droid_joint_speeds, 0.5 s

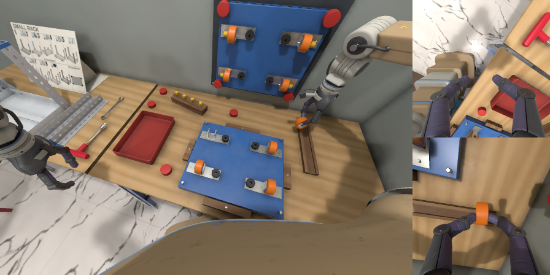R joints 109 59 -124 75 -73 14 126, 399 -519 92, 1 1 -100, 94 -35 1, 17, tips 0 -16 144, 0 18 145. L joints 123 45 -127 118 -68 13 -18, 349 319 140, 0 0 -100, 100 5 0, 42, tips 0 30 146, 0 -29 147. Torso joints 513. Base. Camera 91 -19 552, 56 -14 -81, -25 -97 0

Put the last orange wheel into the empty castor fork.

[0.07, -0.28, 0.12, 0.64, 0.13, -0.04, -0.16, 0.98, 0.000, 0.000, 0.000, 0.000, 0.000, 0.000, 0.00, 0.00, 0.00, 0.00, 0.00, 0.00, 0.00, 0.66, 0.000, 0.000, 0.000, 0.000, 0.000, 0.000, 0.001, 0.000, 0.000, 0.000]
